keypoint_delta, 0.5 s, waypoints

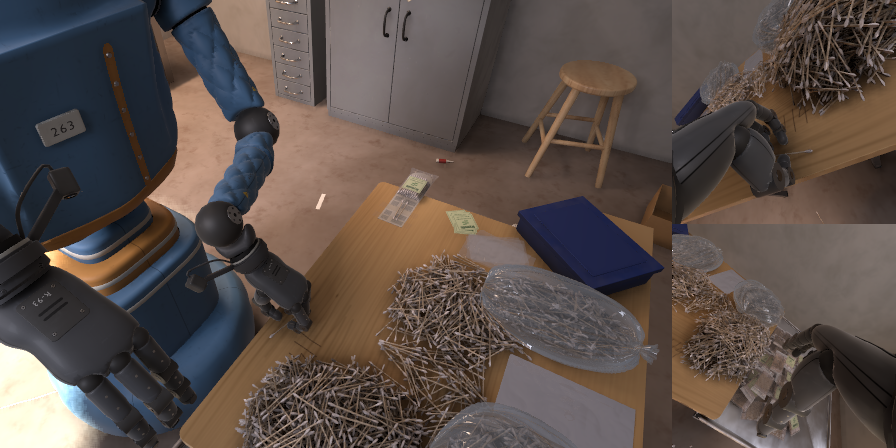R -201 395 195, 0 100 0, 87 0 -50, 96, tips 17 -13 122, 29 106 123, 6 107 125, -18 107 121. L -88 646 416, 0 100 0, -94 0 34, 5, tips 17 -31 107, 25 -61 109, 6 -44 75, -13 -40 66. Camera 656, 0 70 72, 100 0 0

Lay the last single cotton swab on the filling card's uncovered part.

R500500501501500499501500499 L500510500496500501504500498t500501500i500500500m500500500r500500499
